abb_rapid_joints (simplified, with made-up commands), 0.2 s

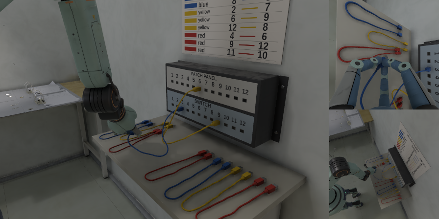R joints -6 36 129 -38 -41 65, 483 160 69, 56 48 -68, 82 -44 37, 5, tips 0 -14 146, 2 1 144, -13 8 146. Torso joints 284. Base. Camera 126 -531 414, 55 76 -34, 80 -59 -3
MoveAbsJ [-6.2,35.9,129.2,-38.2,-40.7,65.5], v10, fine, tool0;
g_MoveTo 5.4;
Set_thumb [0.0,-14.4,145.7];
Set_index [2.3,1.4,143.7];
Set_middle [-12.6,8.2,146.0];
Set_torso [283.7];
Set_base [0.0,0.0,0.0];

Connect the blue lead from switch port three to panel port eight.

MoveAbsJ [-5.4,34.4,130.0,-36.8,-40.4,65.3], v80, fine, tool0;
g_MoveTo 0.0;
Set_thumb [0.0,-10.0,143.2];
Set_index [-1.9,-0.7,141.0];
Set_middle [-5.1,2.8,142.1];
Set_base [0.1,0.0,0.0];
